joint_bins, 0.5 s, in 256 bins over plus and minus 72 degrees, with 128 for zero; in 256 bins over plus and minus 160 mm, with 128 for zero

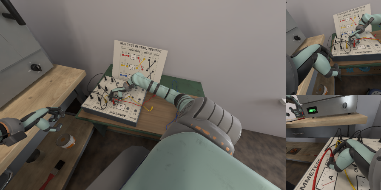R joints 17 47 -11 101 119 -73 22, 435 -199 108, -36 69 -63, 90 45 -2, 2, tips 15 28 91, 15 48 93, 6 38 52. L joints 49 39 -32 125 87 -91 76, 416 19 225, -25 -40 -88, -85 53 0, 11, tips 14 -22 90, 14 -57 92, 6 -36 62. Torso joints 217. Base. Head -46 46. Camera 128 -59 607, 36 -50 -79, -71 -69 11

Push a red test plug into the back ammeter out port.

128 127 128 127 128 128 127 0 129 136 122 130 122 122 128 128 129 128 128 128 128 128 128 128 36 128 128 128 128 128 128 128 128 128 128 128 128 128 128 128
